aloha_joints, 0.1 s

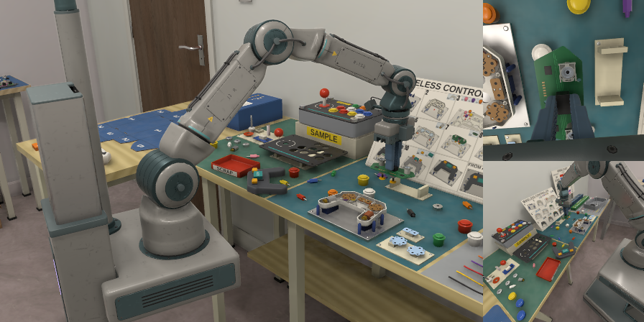R joints -8 41 -20 77 14 64 63, 659 -48 108, -1 -1 -100, 97 23 -1, 15. Torso joints 439. Base. Camera -228 -1049 649, 38 85 -37, 90 -43 -5
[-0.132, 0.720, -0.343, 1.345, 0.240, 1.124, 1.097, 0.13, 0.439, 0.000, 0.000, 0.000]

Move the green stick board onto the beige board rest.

[-0.115, 0.865, -0.334, 1.079, 0.254, 1.231, 1.152, 0.06, 0.439, 0.000, 0.000, 0.000]
